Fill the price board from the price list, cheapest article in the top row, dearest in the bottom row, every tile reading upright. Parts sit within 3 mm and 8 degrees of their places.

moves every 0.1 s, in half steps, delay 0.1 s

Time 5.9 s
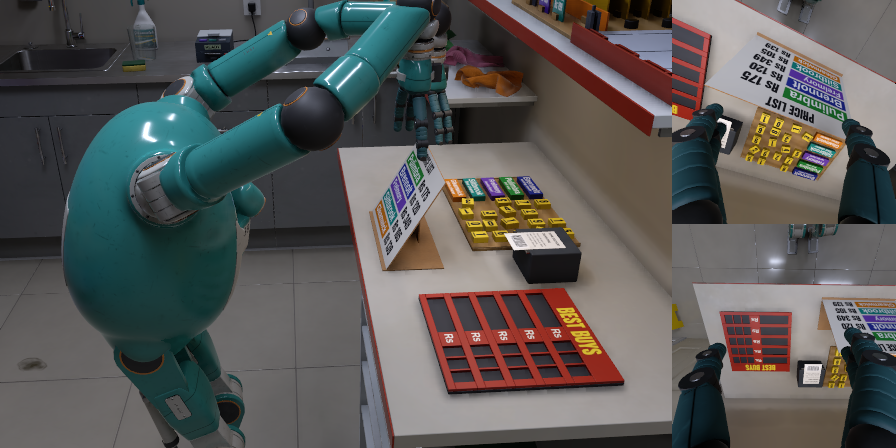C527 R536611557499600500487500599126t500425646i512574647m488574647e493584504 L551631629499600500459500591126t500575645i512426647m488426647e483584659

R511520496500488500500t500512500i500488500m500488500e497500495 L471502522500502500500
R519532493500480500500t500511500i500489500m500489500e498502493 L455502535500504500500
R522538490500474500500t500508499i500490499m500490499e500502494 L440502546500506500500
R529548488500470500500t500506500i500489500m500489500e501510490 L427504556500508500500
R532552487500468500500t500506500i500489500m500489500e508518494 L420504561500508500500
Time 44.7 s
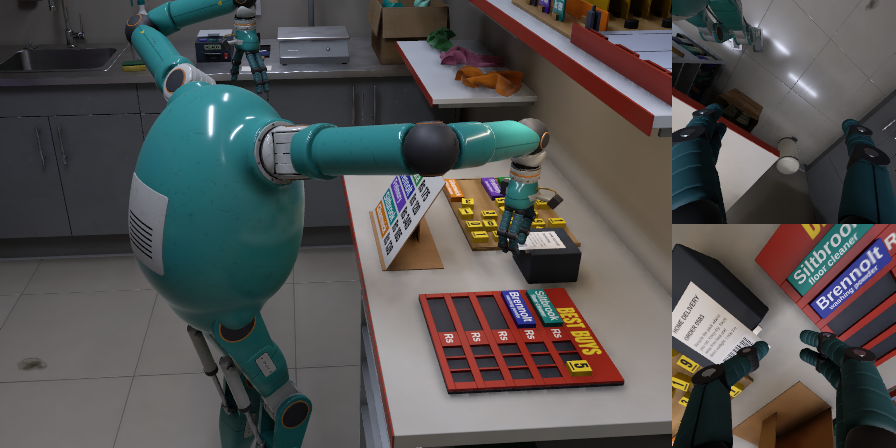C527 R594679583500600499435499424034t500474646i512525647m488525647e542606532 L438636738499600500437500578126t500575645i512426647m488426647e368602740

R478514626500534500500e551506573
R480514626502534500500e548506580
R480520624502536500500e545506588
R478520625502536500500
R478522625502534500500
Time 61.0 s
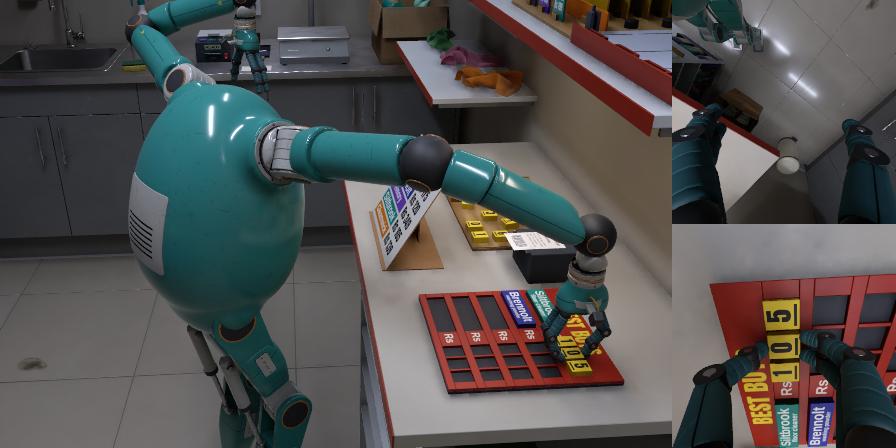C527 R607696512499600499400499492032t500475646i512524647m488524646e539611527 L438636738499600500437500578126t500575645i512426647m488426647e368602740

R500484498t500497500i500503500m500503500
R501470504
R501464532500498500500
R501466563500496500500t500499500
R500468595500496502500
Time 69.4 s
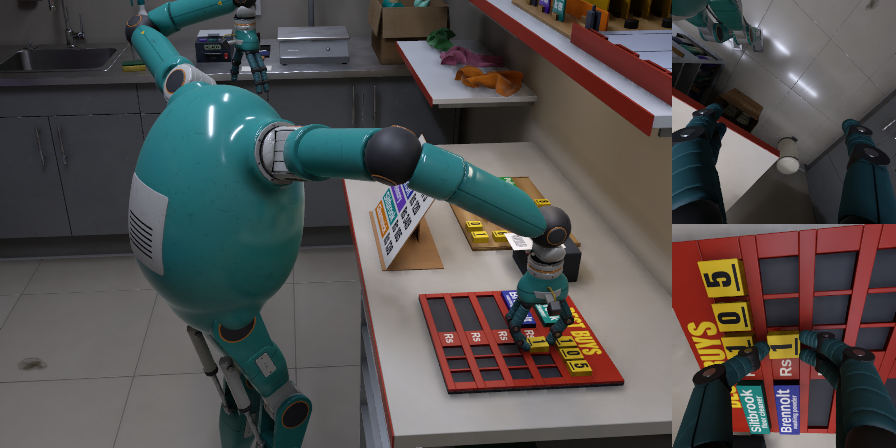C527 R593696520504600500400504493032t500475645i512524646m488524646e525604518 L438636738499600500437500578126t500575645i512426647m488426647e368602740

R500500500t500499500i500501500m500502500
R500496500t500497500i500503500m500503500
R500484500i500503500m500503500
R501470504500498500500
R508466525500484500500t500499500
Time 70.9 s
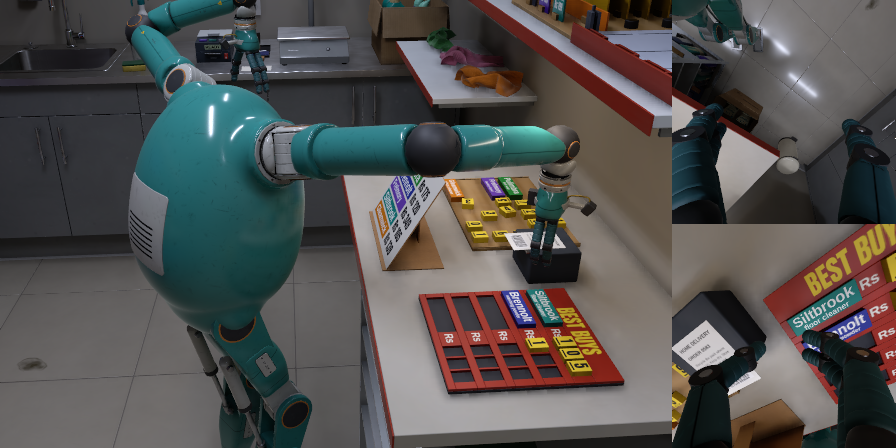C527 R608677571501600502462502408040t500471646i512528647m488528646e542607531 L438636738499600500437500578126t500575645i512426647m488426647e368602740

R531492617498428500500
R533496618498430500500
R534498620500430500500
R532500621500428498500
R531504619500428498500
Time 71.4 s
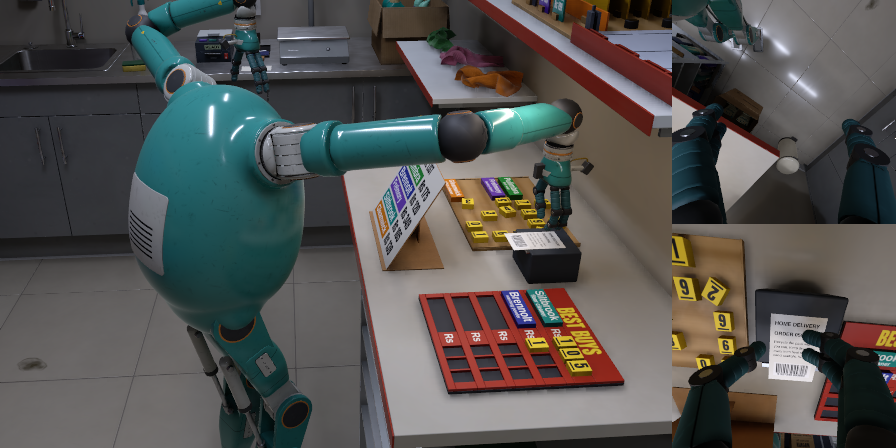C527 R616675600499600501521501402040t500471646i512528647m488528646e557610555 L438636738499600500437500578126t500575645i512426647m488426647e368602740

R530524609500430498500
R526546597500430498500
R521562572500440498500
R515564546500452498500
R508550527500466498500
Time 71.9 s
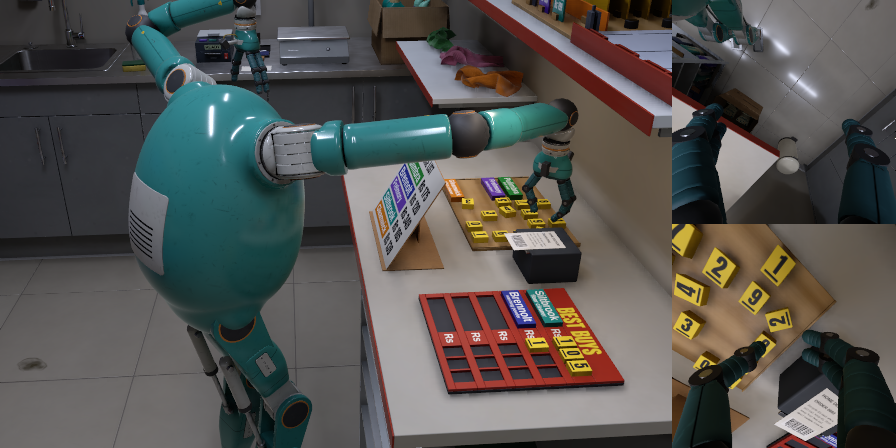C527 R624686629499600500578501437040t500471646i512528647m488528646e564619584 L438636738499600500437500578126t500575645i512426647m488426647e368602740

R505534518500478498500
R503516508500488498500
hold
hold
R500512498502500500500
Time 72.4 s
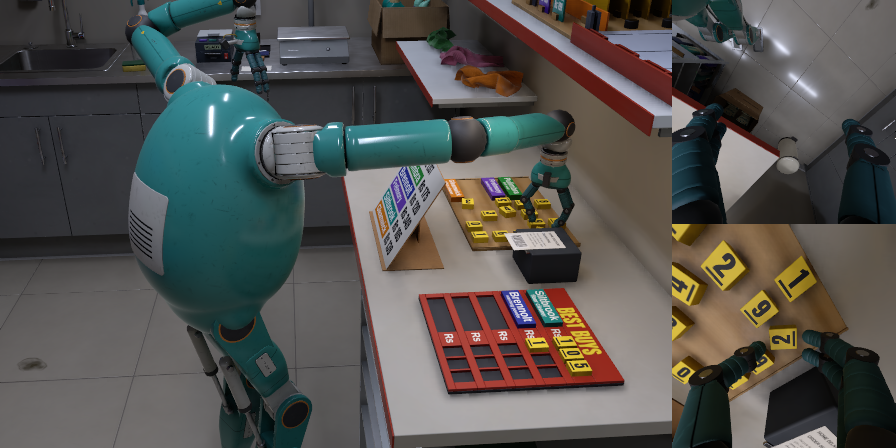C527 R625692632500600499587500450040t500471646i512528647m488528646e564624590 L438636738499600500437500578126t500575645i512426647m488426647e368602740

R498524498502498500500
R498526498
R500520500t500505500i500496500m500496500
R500516500i500495500m500495500
R500510500t500505500i500495500
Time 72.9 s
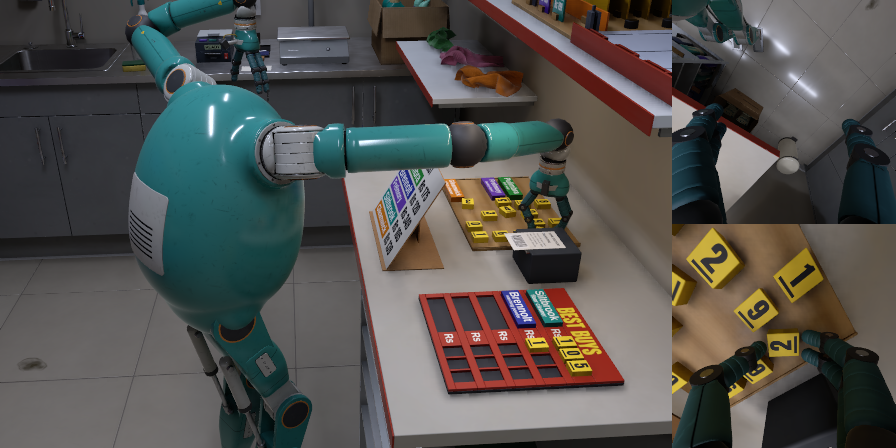C527 R625697631500600500587500451036t500473646i512526647m488526646e564626589 L438636738499600500437500578126t500575645i512426647m488426647e368602740

Rt500501500i500499500m500500501
Rt500504499i500498500m500498500
Rt500507498i500495499m500495499
Rt500510497i500493498m500493498
hold
Ri500492498m500493498
R502498500i500493498
R500482500m500493498
R500462498500502500500
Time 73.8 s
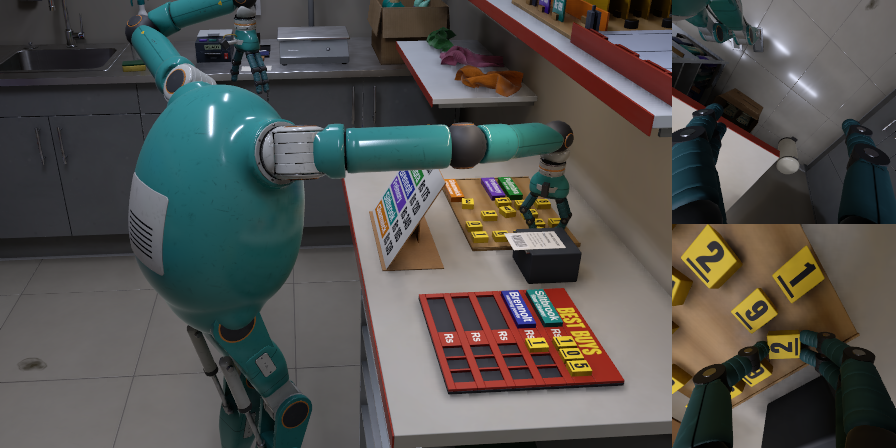C527 R625698631500600500587500451032t500476645i512524647m488524647e564627589 L438636738499600500437500578126t500575645i512426647m488426647e368602740

R495446480500516502500e499462478
R490440461500534502500
R485426438500552502500
R480422418501564504500
R475446399501570504500
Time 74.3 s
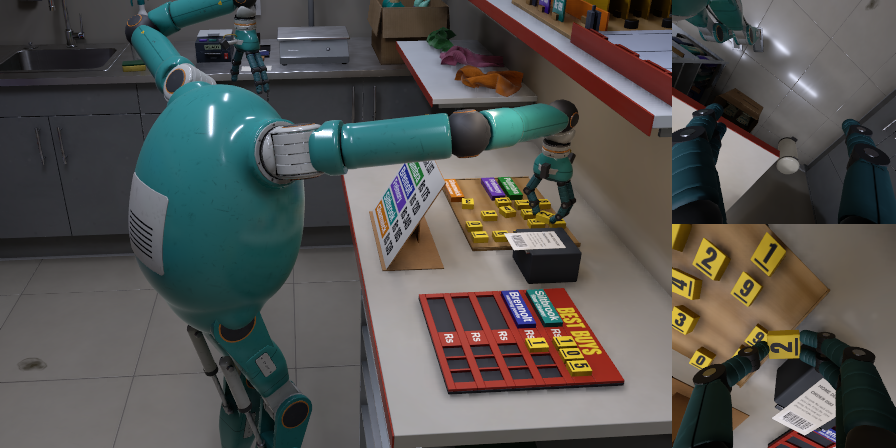C527 R622681621499600500569501427031t500476645i512524646m488524647e564617579 L438636738499600500437500578126t500575645i512426647m488426647e368602740

R471478383501572504500
R469496373501572504500
R469498371503572504500
R469502373503572504500
R469504373503570504500
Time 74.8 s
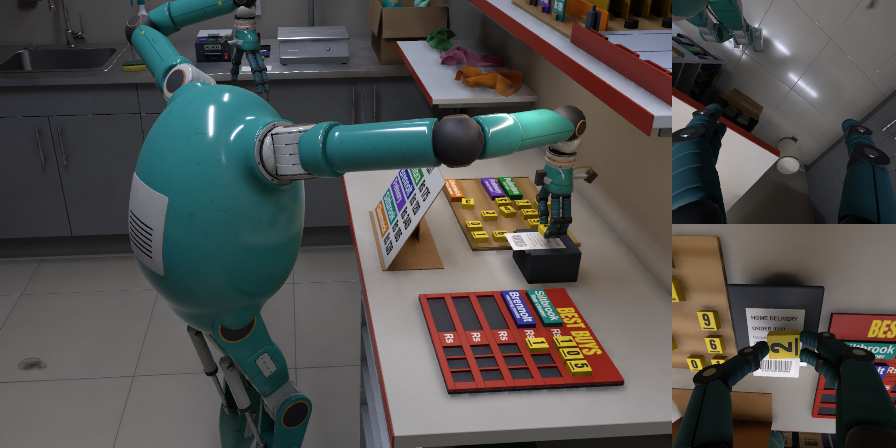C527 R614676589498600503508503400031t500476645i512524646m488524647e555610549 L438636738499600500437500578126t500575645i512426647m488426647e368602740

R470512375503570504500
R470518375503572504500
R470522375503572504500
R470524375502570502500
R470526375502570502500
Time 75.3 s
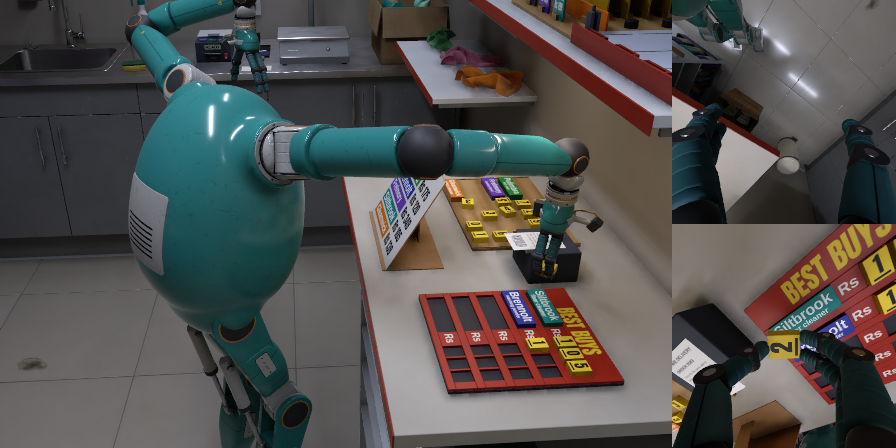C527 R605680555499600507444505417031t500476645i512524646m488524647e539606528 L438636738500600500437500578126t500575645i512426647m488426647e368602740

R470524377504572499500
R470524377502572500500e448494465
R470524379502568500500
R475528397502560500500
R480528418502548500500
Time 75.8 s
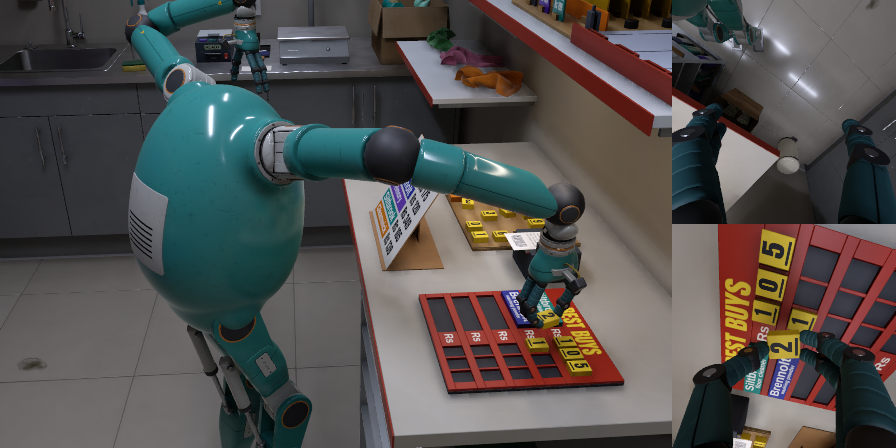C527 R597686521505600508405507469031t500476645i512524646m488524647e525604518 L438636738500600500437500578126t500575645i512426647m488426647e368602740

R486526447500534500500
R491520469500522500500
R498512486
R499504496
hold
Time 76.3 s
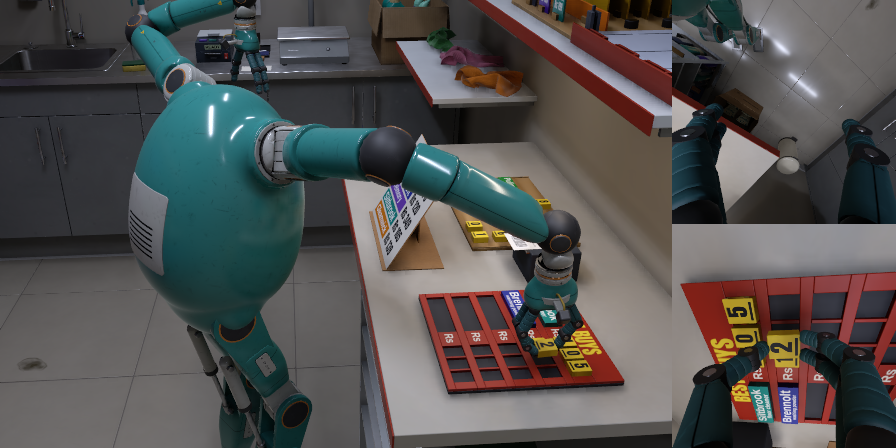C527 R594691511507599507401507492031t500476645i512524646m488524647e523604517 L438636738499600500437500578126t500575645i512426647m488426647e368602740

hold
R500510500498500498500
R498518502
R498518502
R500514500
R497508496
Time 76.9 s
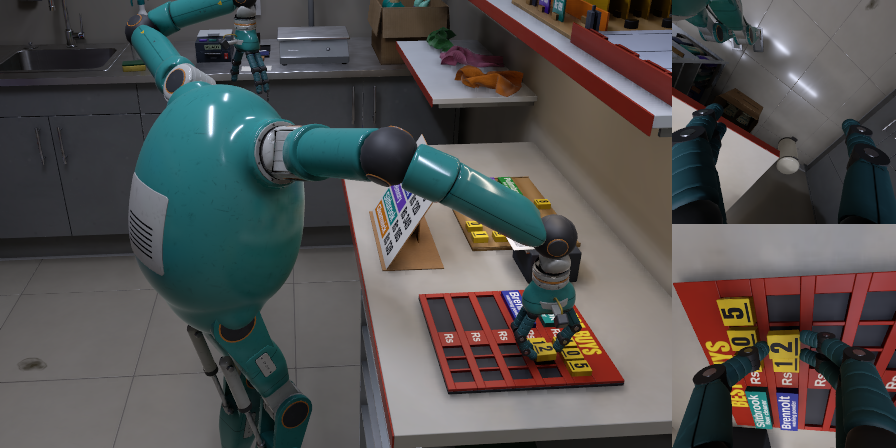C527 R594694511508600506401508492031t500476645i512524646m488524647e523604517 L438636738499600500437500578126t500575645i512426647m488426647e368602740

R497504496496500501500
R500506500490502503500
R501508504485502506500
R501506504489500506500
hold
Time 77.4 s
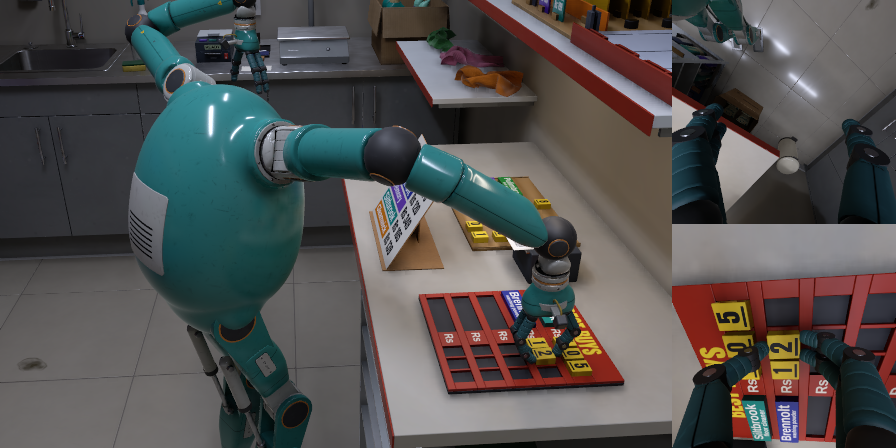C527 R594696511506600502400506493031t500475645i512524646m488524646e525604518 L438636738499600500437500578126t500575645i512426647m488426647e368602740

hold
Rt500507498i500495499m500495499
R500502500t500502500i500498500m500498500
Rt500499500i500501500m500501500
R500498500t500498500i500502500m500502500
R500484500t500497500i500504500m500504500
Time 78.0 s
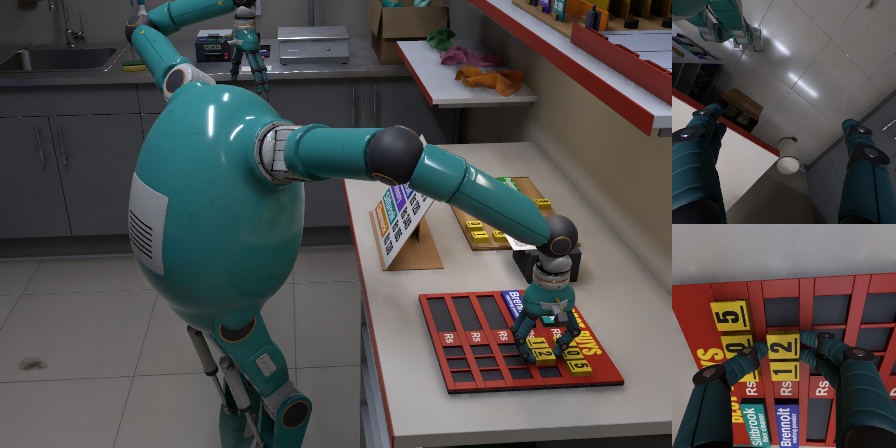C527 R594697511504600498400504492033t500474646i512524647m488524646e526604518 L438636738499600500437500578126t500575645i512426647m488426647e368602740

R499470504
R498464527i500502500
R496466559
R493470590
R490474613500500502500
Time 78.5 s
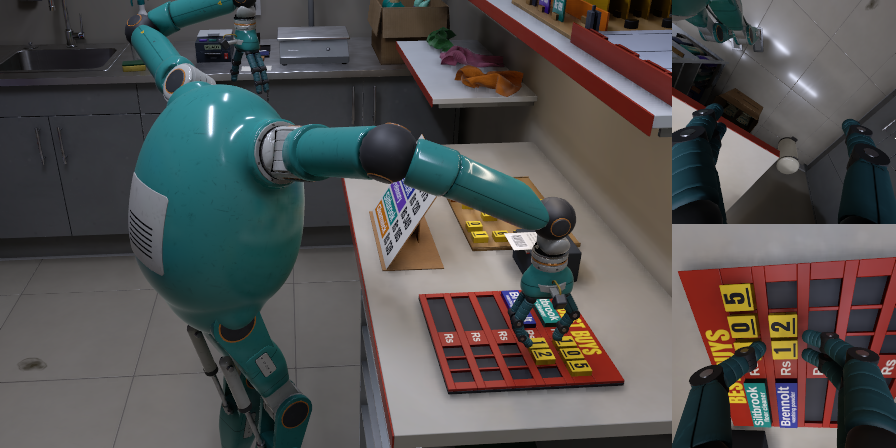C527 R593690517504600498400504492039t500471646i512528647m488528646e522602517 L438636738499600500437500578126t500575645i512426647m488426647e368602740

R490478623
R490480627
R490480629500500502500
R490478629
R492480628502500502500
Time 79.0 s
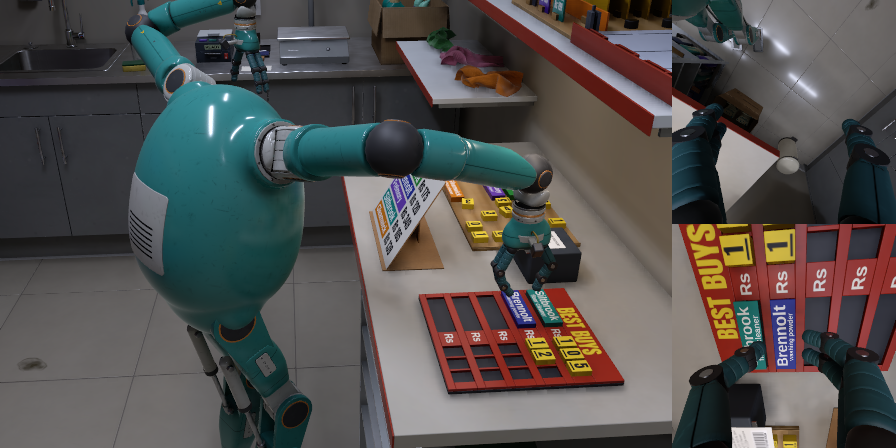C527 R591684547504600498400503492040t500471646i512528647m488528646e526602520 L438636738499600500437500578126t500575645i512426647m488426647e368602740

R490482629
R490484627
R490486629500502502500
R490492629e564514565 Le500500502
R491500631502500502500e564510576
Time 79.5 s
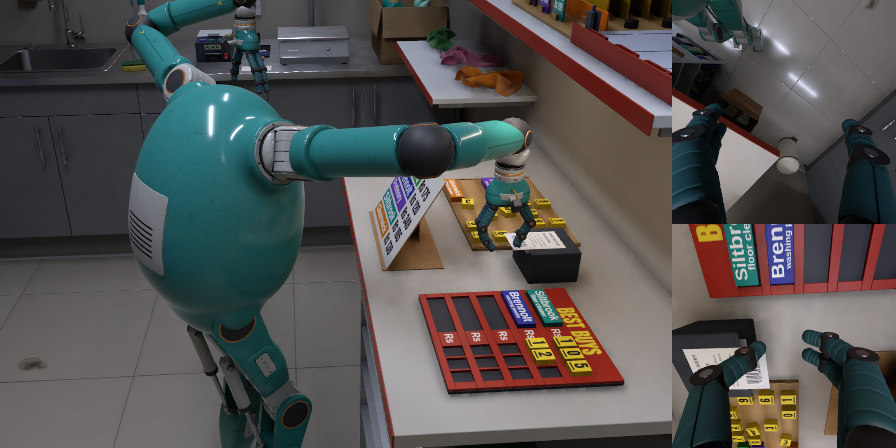C527 R589679585502600499400502493040t500471646i512528647m488528646e541607530 L438636738499600500437500578126t500575645i512426647m488426647e368602740

R490512629
R490528625
R492534622502500502500
R491536621
R493536604
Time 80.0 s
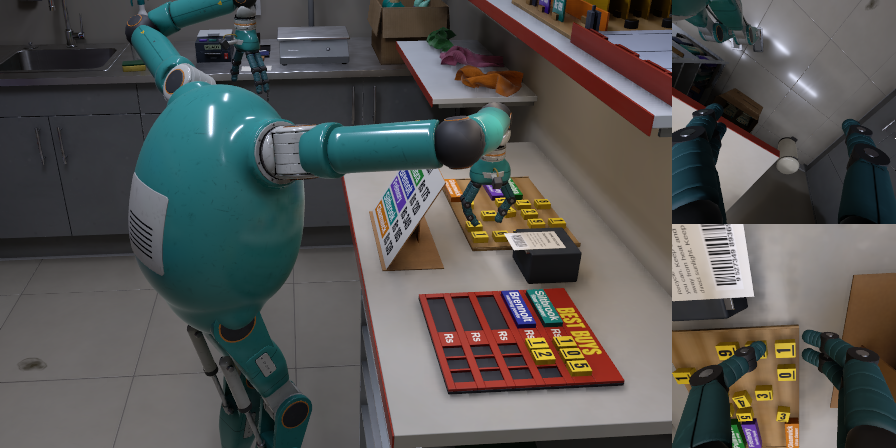C527 R586683620501600500400501493040t500471646i512528647m488528646e557612553 L438636738499600500437500578126t500575645i512426647m488426647e368602740

R494532582
R496526553
R496520531e507506531
R498512514
hold
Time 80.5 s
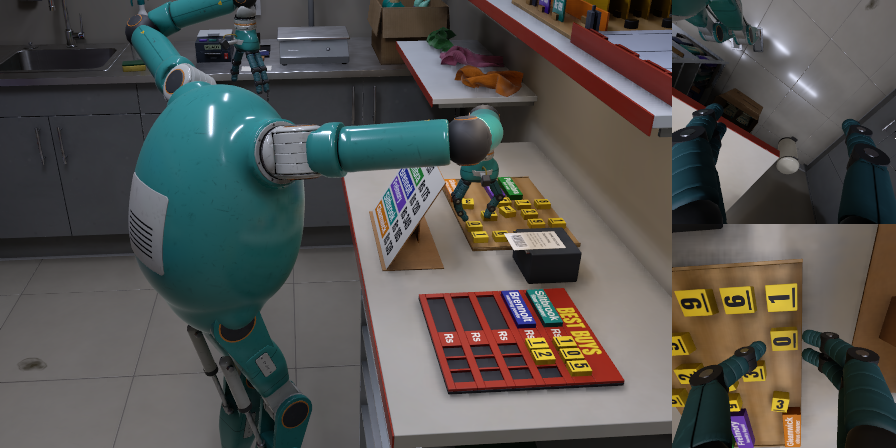C527 R585692640500600500400500493040t500471646i512528647m488528646e563617571 L438636738499600500437500578126t500575645i512426647m488426647e368602740

R500502500500500502500
hold
hold
R500510500
R500522500
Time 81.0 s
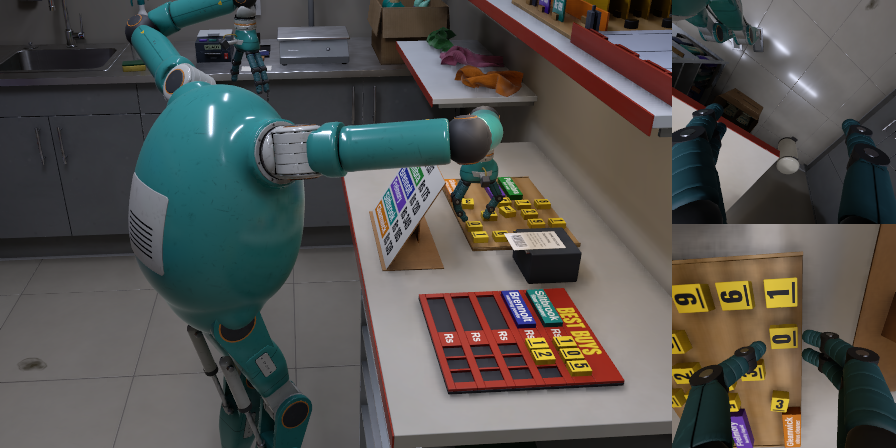C527 R585692641500600500400500493040t500471646i512528647m488528646e563617571 L438636738499600500437500578126t500575645i512426647m488426647e368602740

R500526500
R500520500t500505500i500496500m500496500
R500514500t500506500i500495500m500495500
R500510500t500506500i500495500
Rt500502499i500499500m500500501
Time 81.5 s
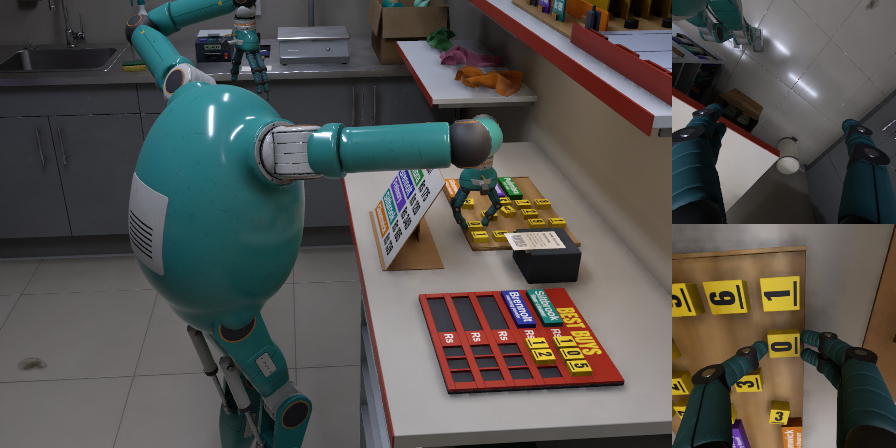C527 R585697641500600500400500493034t500474646i512526647m488525646e563620572 L438636738499600500437500578126t500575645i512426647m488426647e368602740

Rt500504498i500497499m500498499
Rt500508497i500495498m500495498
Rt500510497i500493498m500492498
Rm500493498
hold
R500498500
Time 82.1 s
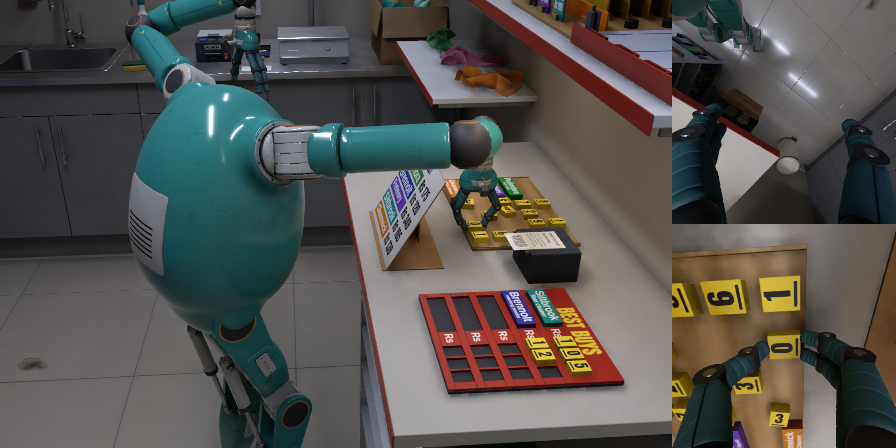C527 R585698641500600500400500493032t500476645i512525646m488525646e563620572 L438636738499600500437500578126t500575645i512426647m488426647e368602740

R500482500
R499462496
R502454473
R504456447502500498500
R506456418
